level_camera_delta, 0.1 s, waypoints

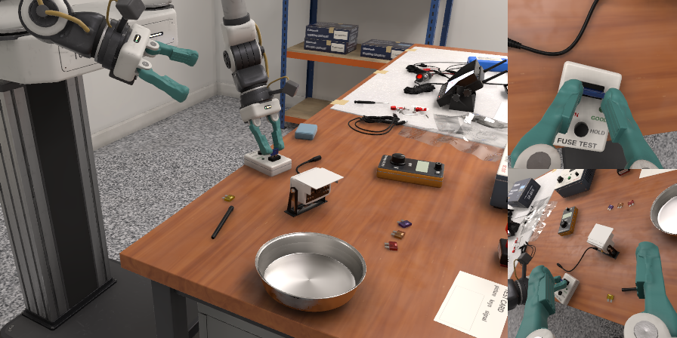R -98 186 708, 90 42 9, -7 35 -94, 72. L 39 397 947, 31 88 -36, -74 -2 -67, 18. Camera 449, 0 43 90, 100 0 0

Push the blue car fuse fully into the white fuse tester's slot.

R500500499 L500505500500500500493
